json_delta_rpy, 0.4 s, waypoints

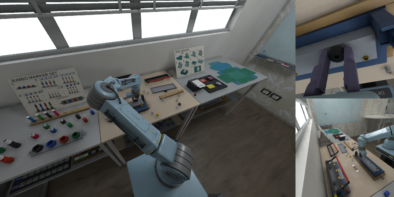R 577 10 64, 0 0 -100, -12 -99 0, 23. Head -23 46. Camera 14 153 670, 64 -28 -72, -40 -92 0

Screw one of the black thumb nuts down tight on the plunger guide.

{"arm": {"position": {"x": 2.6, "y": -2.4, "z": 0.1}, "rotation": {"roll": 0.0, "pitch": 0.0, "yaw": 6.5}, "grip": 0.53}, "head": {"pan": 0.1, "tilt": 0.0}}
